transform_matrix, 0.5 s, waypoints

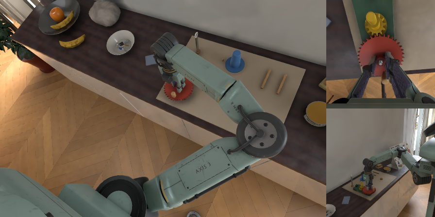R 651 126 65, 0 0 -100, -10 -100 0, 22. Base. Camera 368 -155 816, 20 35 -92, 48 -85 -21
matrix: 0.995 -0.097 -0.004 0.651 -0.097 -0.995 0.001 0.126 -0.004 0.000 -1.000 0.065; gripper: 0.022
base: 0.000 0.000 0.000

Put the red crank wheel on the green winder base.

matrix: 0.995 -0.097 -0.010 0.651 -0.097 -0.995 0.006 0.126 -0.010 -0.005 -1.000 0.064; gripper: 0.040
